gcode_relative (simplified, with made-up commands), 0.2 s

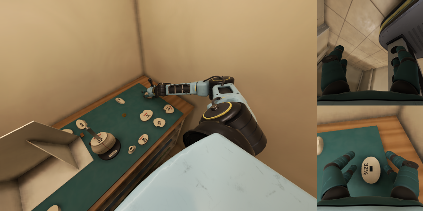R 592 -433 911, 78 -9 -61, -13 -99 -2, 66, tips 19 -41 132, 19 41 131, -19 42 131, -19 -42 131. L -79 289 505, -42 -12 -90, 62 -76 -19, 112, tips 19 66 131, 19 -66 131, -19 -66 131, -19 66 131. Base. Head -46 50. Camera 105 -56 1478, 44 -46 -77, -72 -70 0

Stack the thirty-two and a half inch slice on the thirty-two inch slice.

T1 G91 G1 X-0.2 Y0.3 Z-9.9 A0.2 B0.2 C-0.2 S53.4
T1 M100 (thumb) 0.0 7.8 0.2
T1 M100 (index) 0.0 -9.3 0.0
T1 M100 (middle) 0.0 -10.0 0.1
T1 M100 (ring) 0.0 9.9 0.1
